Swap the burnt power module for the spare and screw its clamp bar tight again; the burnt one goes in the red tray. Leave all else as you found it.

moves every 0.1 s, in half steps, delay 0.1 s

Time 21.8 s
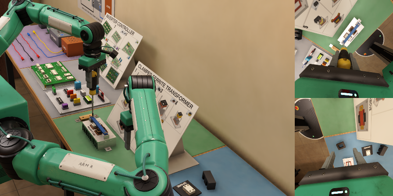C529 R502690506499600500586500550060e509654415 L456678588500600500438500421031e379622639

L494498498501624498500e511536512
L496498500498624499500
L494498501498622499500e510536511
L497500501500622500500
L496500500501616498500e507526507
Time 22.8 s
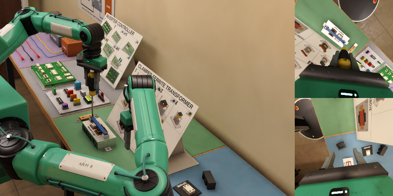C529 R501690506499600500586500550060e509654415 L455679588500600501409500541031e382635643

L500502500500376500500e492470490
L498502499500376500500
L498502499500376500500e493468488
L500502500500376500500
L498502499500376500500e493466486
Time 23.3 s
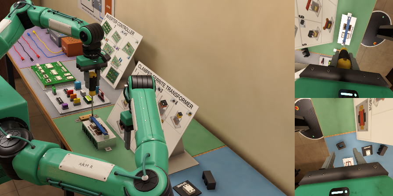C529 R502690506499600500586500550060e509654415 L455679588500600500422501438031e379626641

L500502500500376500500
L496502502498376499500e489464484
L496502502498376499500
L496502502498376499500e491462480
L497502501500376500500
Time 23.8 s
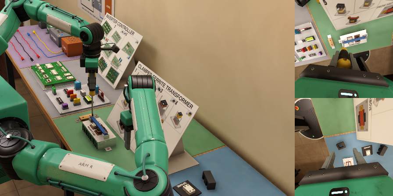C529 R501690506499600500586500550060e509654415 L455679588500600500520500402031e377617637

L498502499500376500500e495460475
L496502500500376500500
L496502500500376500500e493458470
L494502501498376499500
L497502498500376500500e494454461
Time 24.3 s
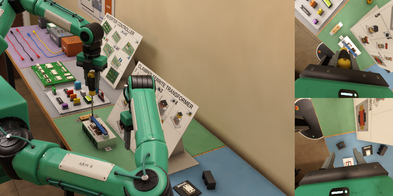C529 R501690506499600500586500550060e509654415 L455678588500600500597500474031e375606630

L497502498500376500500
L497502498500376500500e497452453
L497502498500376500500
L497502498500386500500e499456450
L498502499500426500500
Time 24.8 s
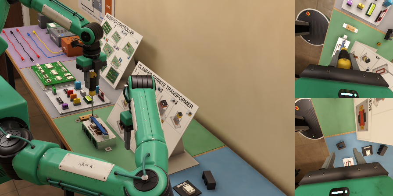C529 R501690506499600500586500550060e509654415 L455678588500600500567500575031e373594619

hold
L496502502498494499500
hold
hold
L498496499
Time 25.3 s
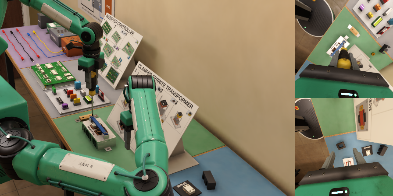C529 R502690506499600500586500550060e509654415 L455678588500600500548500588031e372590615

L498492499500510500500
L498492499500550500500
L498496499500596500500e504536543
L499498502500620500500
L498498503498622499500e506548549
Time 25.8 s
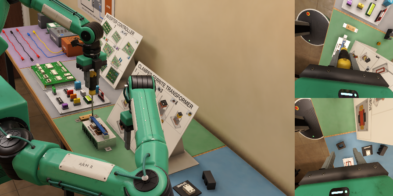C529 R502690506499600500586500550060e509654415 L455678588500600500574500567031e373594619

L496498502498622499500
L498498499500624500500e510548540
L500498500500624500500
L501498498500622500500e513544532
L497500501498622499500
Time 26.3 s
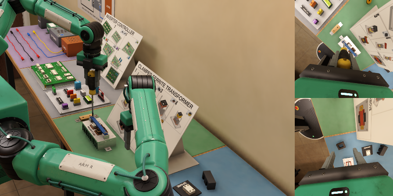C529 R502690506499600500586500550060e509654415 L456678588500600500589500454031e374606631

L497500498500624500500e513542525
L498500499500624500500
L499498497500624500500e514538519
L497498501498622499500
L497498501498622499500e511536516
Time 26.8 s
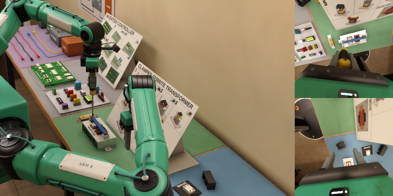C529 R502690506499600500586500550060e509654415 L456678588500600500499500400031e377617637

L497498498500624500500
L495498497501624498500e514534511
L495500497501624498500
L497498498500622500500e510532511
L497498498500624500500
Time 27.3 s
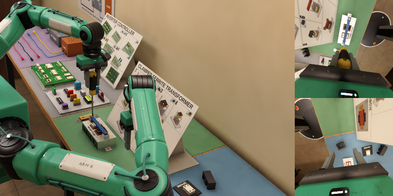C529 R502690506499600500586500550060e509654415 L455678588500600500410500456031e380627641

L496498502498624499500e508532510
L496500502498622499500
L493500503499614497500
L494504498501574498500
L497506501500522500500
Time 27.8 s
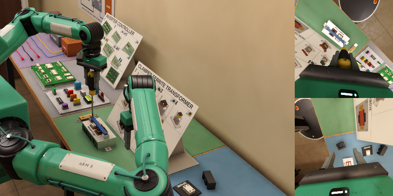C529 R502690506499600500586500550060e509654415 L455678588501600500417501556031e382635644

L498504496500456500500e498486496
L499504497500406500500
L499502497500382500500e493472493
L501502503497376501500
L498502499498376499500e491470492
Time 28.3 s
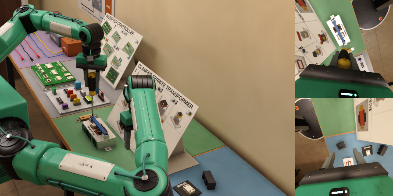C529 R501690506499600500586500550060e509654415 L455678588500600501401500510031e381632643

L501502498500376500500
L498502499500376500500e491466487
L497502501498376499500
L499502502498376499500e489468488
L497502501498376499500
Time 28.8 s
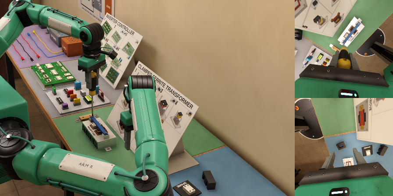C529 R502690506499600500586501550060e509654415 L455678588500600501446501416031e379624640

L497502501498376499500e492464483
L496502502498376499500
L497502501498376499500e492462479
L498502499500376500500
L498502499500376500500e494460472
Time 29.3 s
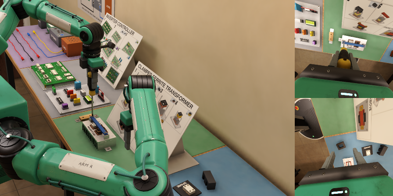C529 R501690506499600500586500550060e509654415 L455678588500600500560500420031e376614636

L494502501498376499500
L494502501498376499500e491458470
L497502498500376500500
L497502498500376500500e498454458
L497502498500376500500
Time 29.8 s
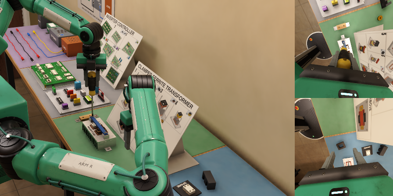C529 R501690506499600500586500550060e509654415 L455678588500600501598500518031e374603628

L496502500498378499500e497454453
L497502498500386500500
L497502498500426500500
L497502501500470500500
L497502501
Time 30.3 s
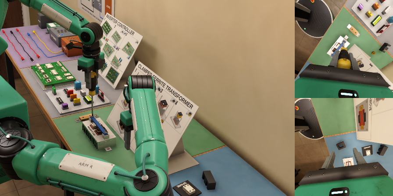C529 R502690506499600500586500550060e509654415 L455678588500600501549499587031e373592617

hold
hold
L496496500
L497492501500508500500
L496492502498550499500e501518520
L497496501500594500500e506538539
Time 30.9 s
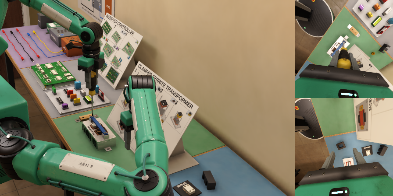C529 R502690506499600500586501550060e509654415 L455678588500600500550500587031e372592617

L499498502500618500500e509550549
L499498502500622500500
L499498502498624499500e510548544
L498498499500624500500
L498498499500624500500e515546533
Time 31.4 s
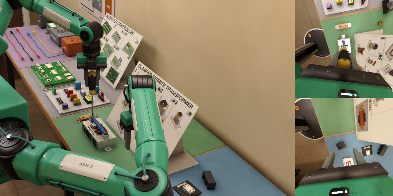C529 R502690506499600500586500550060e509654415 L455678588500600500600500507031e373603628

L500500500500624500500
L500498500500622500500e513546527
L498498499500622500500
L497498498500622500500e513540520
L497500498500624500500
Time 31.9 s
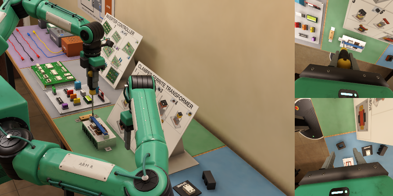C529 R502690506499600500586500550060e509654415 L456677588500600500552500414031e376614635

L498498499500624500500e513538518
L498498499500624500500
L497498501498622499500e512534515
L496500500498622499500
L497498498500624500500e511534512
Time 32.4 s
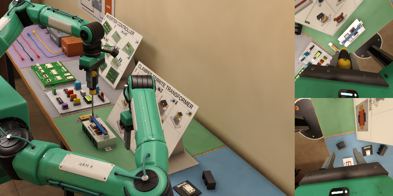C529 R502690506499600500586500550060e509654415 L456677588500600500447500415031e379624640

L497500498500624500500
L494498498501624498500e512532508
L493498500499624497500
L496498502498622499500e509530508
L496500502500614500500
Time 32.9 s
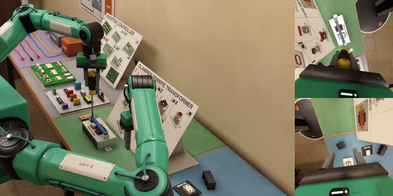C529 R502690506499600500586500550060e509654415 L455677588501600500400501509031e381633643

L496504500501574498500
L498508499500522500500
L499504497500456500500e499492497
L499502497500406500500
L498502499498382499500e490472494
